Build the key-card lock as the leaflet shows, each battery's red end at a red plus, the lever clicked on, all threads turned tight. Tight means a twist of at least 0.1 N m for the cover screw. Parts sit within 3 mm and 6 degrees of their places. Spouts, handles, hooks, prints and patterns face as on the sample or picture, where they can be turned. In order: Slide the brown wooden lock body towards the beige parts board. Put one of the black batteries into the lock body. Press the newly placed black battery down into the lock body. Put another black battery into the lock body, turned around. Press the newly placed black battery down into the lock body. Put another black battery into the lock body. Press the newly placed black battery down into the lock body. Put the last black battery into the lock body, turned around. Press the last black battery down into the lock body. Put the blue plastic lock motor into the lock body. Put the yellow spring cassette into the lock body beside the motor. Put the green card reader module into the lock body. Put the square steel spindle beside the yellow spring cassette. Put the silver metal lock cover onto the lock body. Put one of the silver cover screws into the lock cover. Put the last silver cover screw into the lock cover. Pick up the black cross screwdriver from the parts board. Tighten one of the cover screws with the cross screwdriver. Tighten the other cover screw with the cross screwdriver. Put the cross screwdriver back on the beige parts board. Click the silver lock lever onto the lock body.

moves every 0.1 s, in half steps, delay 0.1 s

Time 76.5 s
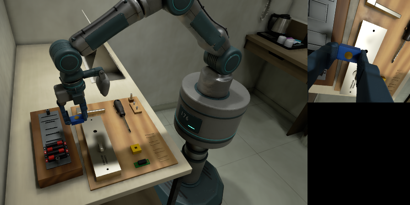C536 R447639401509599512589487544042e516535438

R431534467
R457534478502498501500
R480524490
R496514495
hold
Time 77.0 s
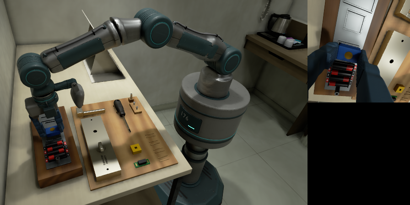C536 R430647394509599514588486545042e505558432

R504500500
R502498501
hold
hold
R503500499502500501500
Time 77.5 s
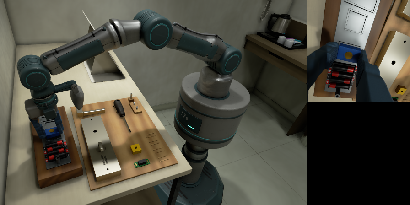C536 R430648393508599513588486545042e504559431

R504502497
R505504496
R505504498
R503502499
R501500498
